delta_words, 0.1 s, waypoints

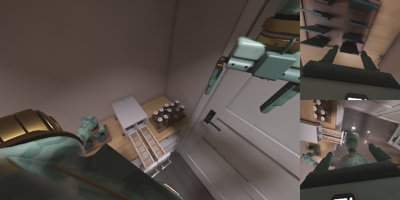R 210 169 180, 0 100 0, 85 0 -52, 110. L -372 730 340, 0 100 0, 84 0 54, 71. Base. Head 32 45. Camera 1661, 0 70 71, 100 0 0

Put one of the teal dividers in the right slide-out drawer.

R down 1 tipaway 0 L up 6 tipaway 0 close 24 B500500500 E497500
